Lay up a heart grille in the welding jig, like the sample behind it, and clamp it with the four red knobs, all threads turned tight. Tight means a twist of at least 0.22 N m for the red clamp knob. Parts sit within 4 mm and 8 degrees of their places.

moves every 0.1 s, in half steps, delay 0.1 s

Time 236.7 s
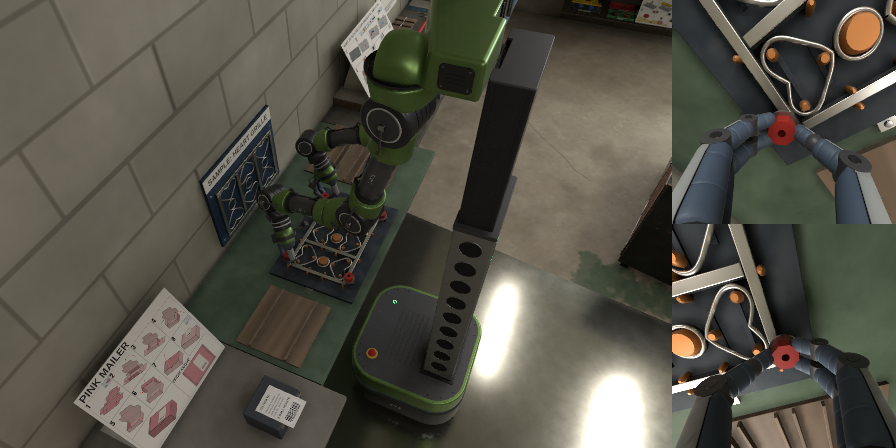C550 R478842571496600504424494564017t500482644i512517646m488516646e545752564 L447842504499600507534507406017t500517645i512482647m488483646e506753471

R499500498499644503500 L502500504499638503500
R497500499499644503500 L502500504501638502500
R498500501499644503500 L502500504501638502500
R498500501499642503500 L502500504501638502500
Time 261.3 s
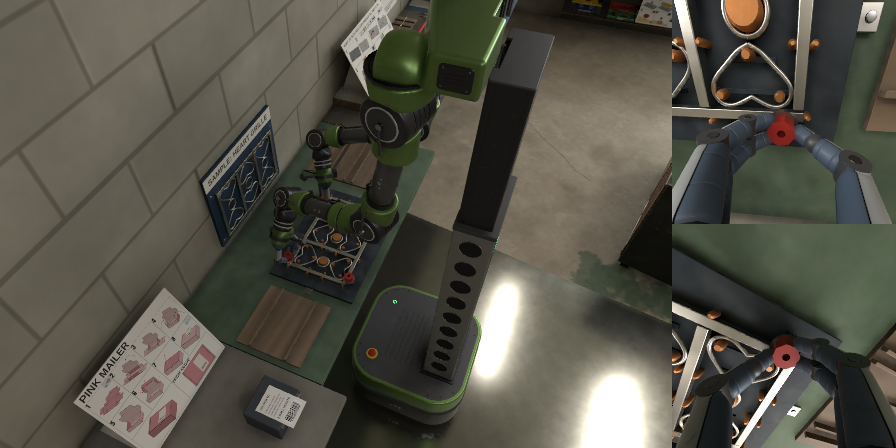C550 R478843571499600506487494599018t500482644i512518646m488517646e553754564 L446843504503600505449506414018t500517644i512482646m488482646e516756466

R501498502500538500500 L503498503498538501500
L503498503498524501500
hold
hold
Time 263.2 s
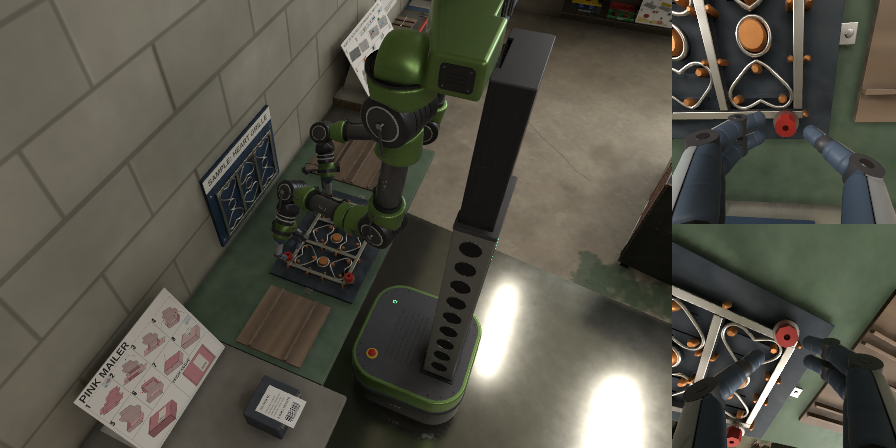C550 R481835569498600506482494598042t500470645i512529647m488529646e559755562 L450835504502600506452506413041t500530645i512472647m488472646e521756462

R549502477502388504500 L545500479500390500500
R551502477503386507500 L547500478503388501500
R553502476506384513500 L547502478509386505500
R552500478509384514500 L549502477512386508500
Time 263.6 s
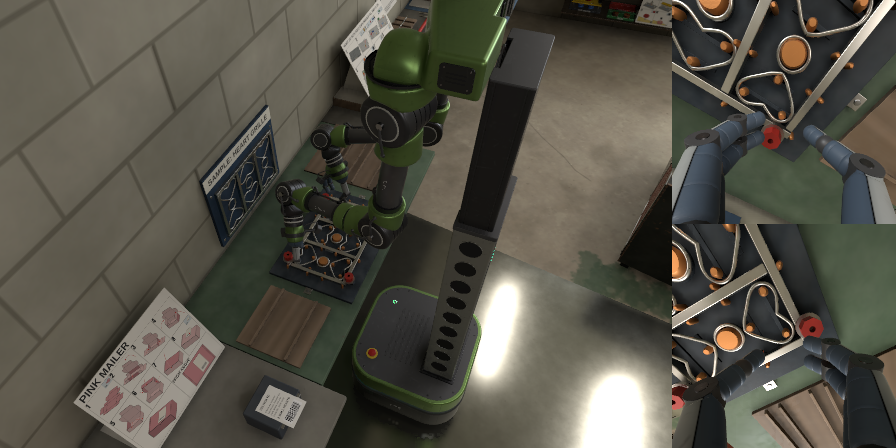C550 R489834566492600504426491567042t500470645i512529647m488529646e562756560 L457835500498600507513507401041t500530645i512471647m488471646e521756462

R552500478509384509500 L548502476515386509500
R551500477510384502500 L549502477513386505500
R549502477508384494500 L547502478510386498500
R547502478508384488500 L545502479505386491500
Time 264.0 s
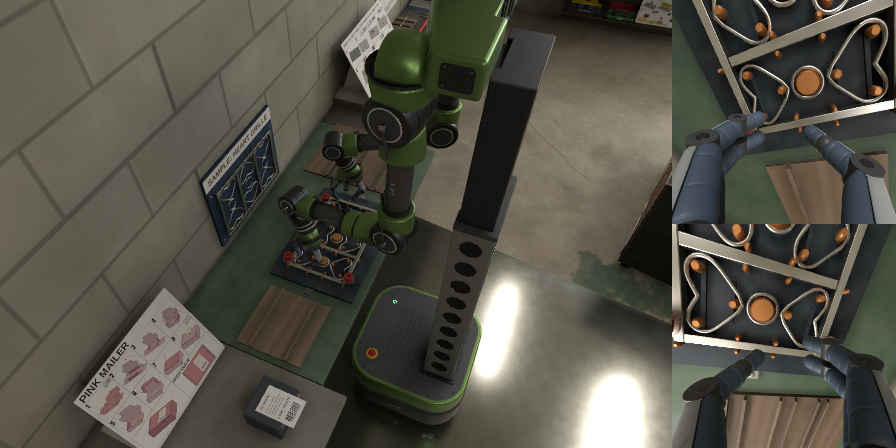C550 R498834562484599501401484502042t500470645i512529647m488529646e573756558 L465835497487599510572516433041t500530645i512471647m488471646e529756456

R547502478506384484500 L544502480499386483500
R547502478506384484500 L542502481495386480500
R549502477504384489500 L544502480498386486500
R549502477502384495500 L545502479500386491500
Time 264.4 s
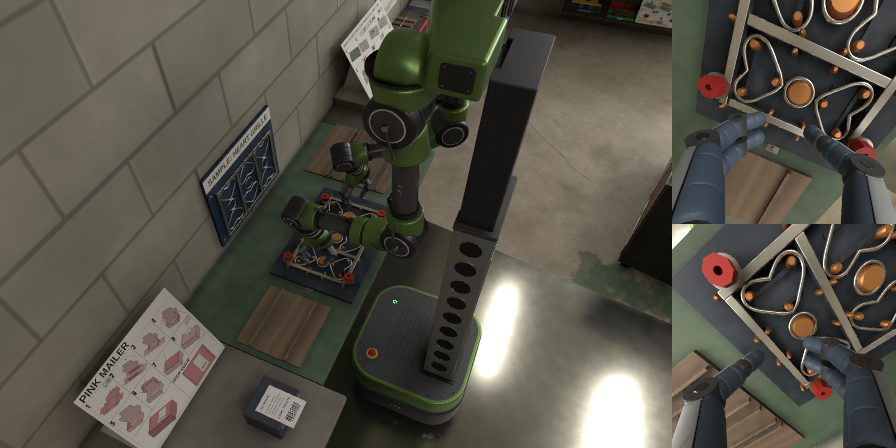C550 R506834558493600496423492437042t500470645i512529647m488529646e579756559 L473835493490600502599510495041t500530645i512471647m488471646e534756453

R549500477501384497500 L549502477501386497500
R549500477500384500500 L548502480502386499500
R550500479500386500500 L548502480500386500500
R550502479500386500500 L545502479502386499500
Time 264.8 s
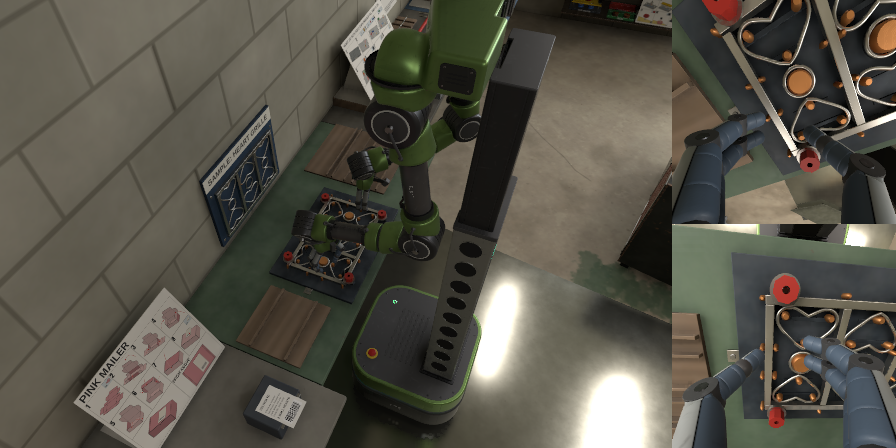C550 R514834554499600495482494402042t500470645i512529647m488529646e591754564 L481835489494600496580507560041t500530645i512471647m488471646e546754450

R549502477500386500500 L545502479502386499500
R547502478498390501500 L545502479503388501500
R542502481498400501500 L545502479501388502500
R535502484498418501500 L544500480501392502500
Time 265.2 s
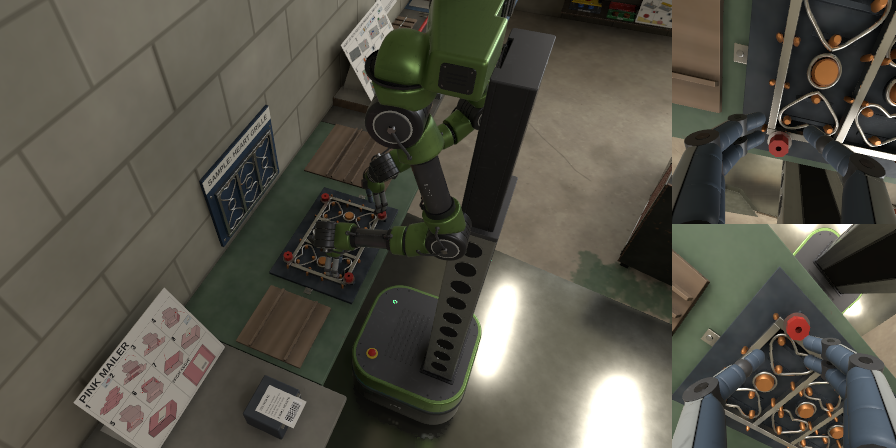C550 R523834550503600495549494413042t500470645i512529647m488529646e603750573 L489835486498600494523506597041t500530645i512471647m488471646e562748446

R525502488500440500500 L538500482501404502500
R516502492500462500500 L531502486501422502500
R506506495 L520502491501444502500
R502510499 L513504494502464499500
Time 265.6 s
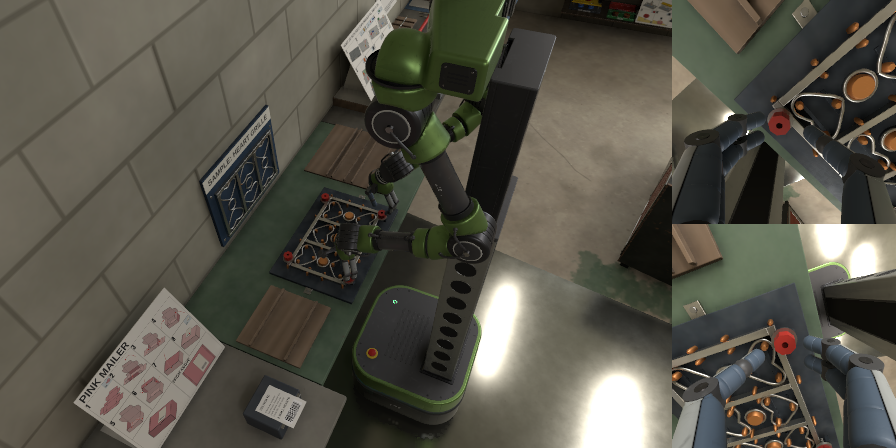C550 R528834548505600497580494440042t500470645i512529647m488529646e609747579 L496835482502600494465506593041t500530645i512471647m488471646e572742437

L505508497500482500500
L502510499500492500500
hold
hold
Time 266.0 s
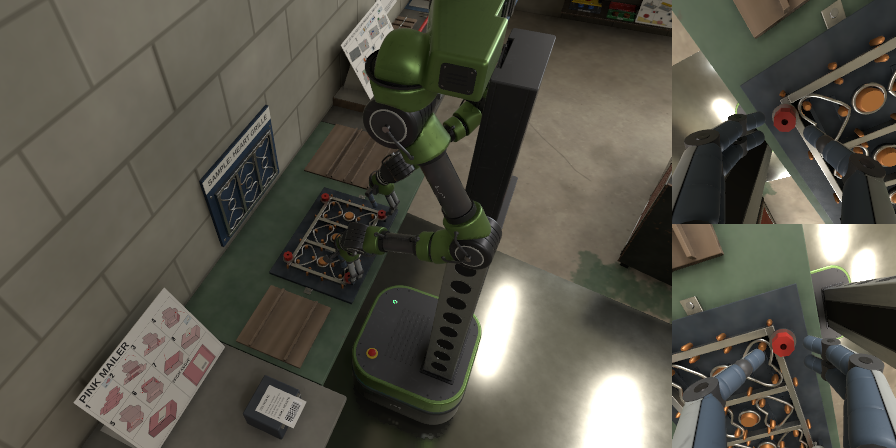C550 R528835548505600497581494442042t500470645i512529647m488529646e609746579 L497835482502600495450506586041t500530645i512471647m488471646e572740433

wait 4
L498502501
hold
hold
hold
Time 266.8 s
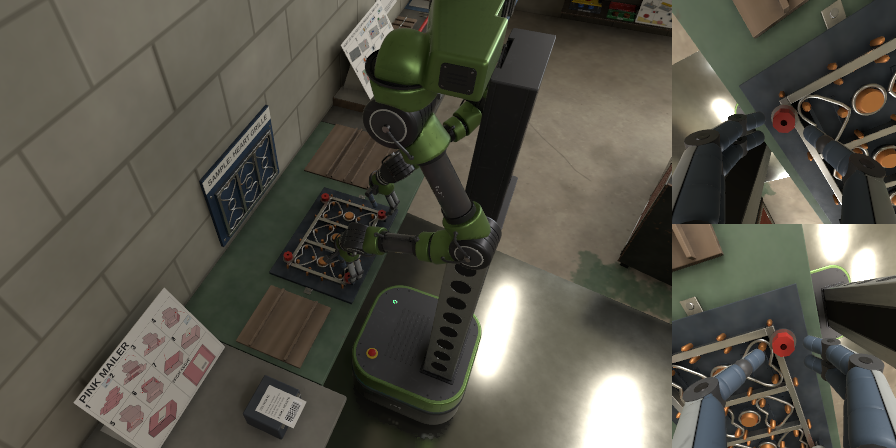C550 R528835548505600497581494442042t500470645i512529647m488529646e609746579 L497836482502600495450505586041t500530645i512471647m488471646e572740433

R499510498 L500510500500498500500
R499518498498500501500 L500516500500494500500
R499526498 L500524500499494498500
R500528500 L499526498499494498500
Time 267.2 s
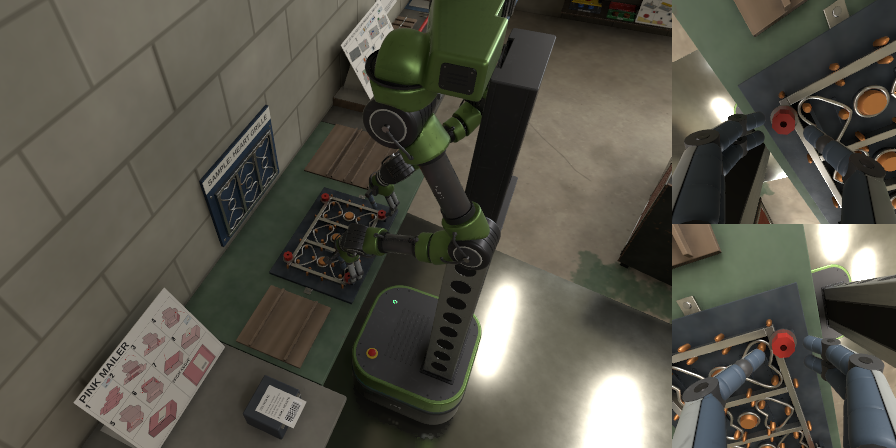C550 R528837548505600497581494442042t500470645i512529647m488529646e609747579 L497837482502600495448505585041t500530645i512471647m488471646e572740433

R500528500 L499526498
R500524500t500504500i500496500m500497500 L500522500t500496500i500504500m500503500
R498518501t500505500i500495500m500496500 L500516500t500495500i500505500m500504500
Ri500495500 L500512500i500505500m500504500
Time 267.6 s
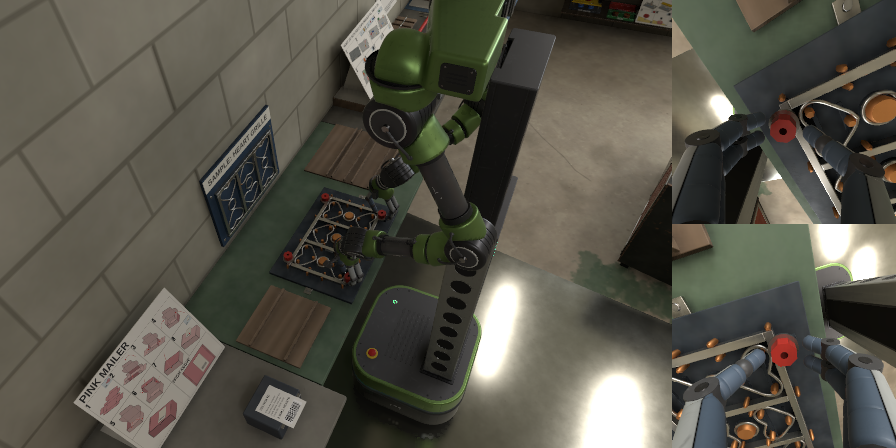C550 R528841548505600496581494442039t500472645i512527647m488528646e608747578 L497841482504600495446506584038t500528645i512473647m488472646e570742433

R500506500t500505500i500495500m500496500 Lt500495500i500505500m500504500
Rt500505500i500495500m500496500 Lt500495500i500505500m500504500
Ri500495500m500496500 Lt500495500i500505500m500504500
Rt500505500i500495500m500496500 Lt500495500i500505500m500504500
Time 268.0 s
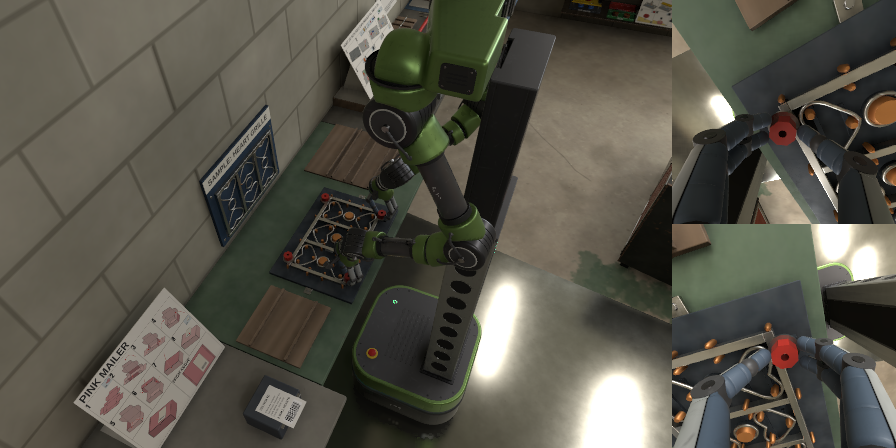C550 R528842548505600496581494442027t500478645i512521647m488523646e607748578 L497842482503600495446506584027t500522645i512479647m488477646e569742434

Rt500505500i500495500m500496500 Lt500495500i500505500m500504500
Rt500499500i500495500m500496500 Lt500501500i500501500m500504500
Ri500500499m500496501 Lt500501500m500504501
R500502500500504500500m500496501 L502502499500504500500t500492497i500506498m500504499
